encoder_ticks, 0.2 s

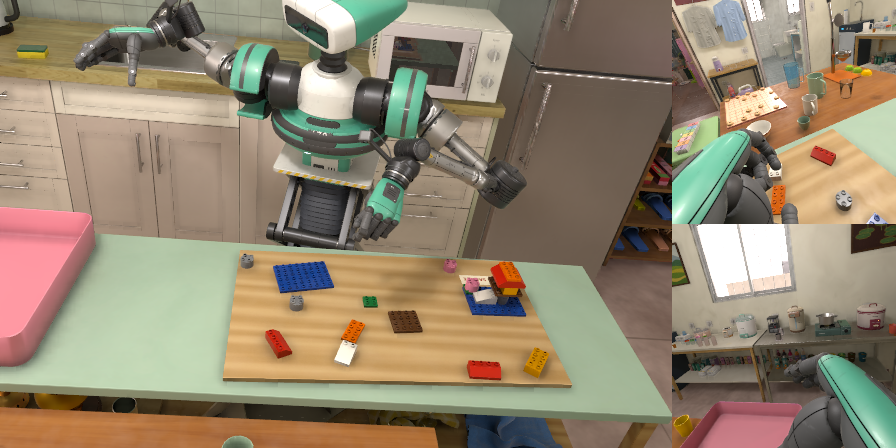R joints 70 116 -20 142 64 -90 127, 388 -426 1225, 77 -11 -63, 6 -97 24, 96, tips 15 -12 123, 21 106 124, 4 106 125, -13 107 122, -28 104 102. L joints 36 61 -18 137 51 -73 68, 479 161 998, 19 -43 -88, -98 -13 -14, 24, tips 16 -20 106, 16 -74 108, 6 -44 74, -10 -40 66, -21 -39 60. Torso joints 215. Base. Camera 1468 273 1677, -83 -13 -55, -21 97 10
2840,3372,1820,3662,2780,1023,3496,96,15,-12,123,21,106,124,4,106,125,-13,107,122,-28,104,102,2453,2743,1844,3605,2625,1221,2826,24,16,-20,106,16,-74,108,6,-44,74,-10,-40,66,-21,-39,60,215,0,0,2048

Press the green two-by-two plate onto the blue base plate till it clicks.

2839,3372,1820,3662,2780,1023,3496,96,15,-12,123,21,106,124,4,106,125,-13,107,122,-28,104,102,2430,2753,1785,3605,2540,1172,2841,25,16,-20,106,16,-74,108,6,-44,74,-10,-40,66,-21,-39,60,215,0,0,2048
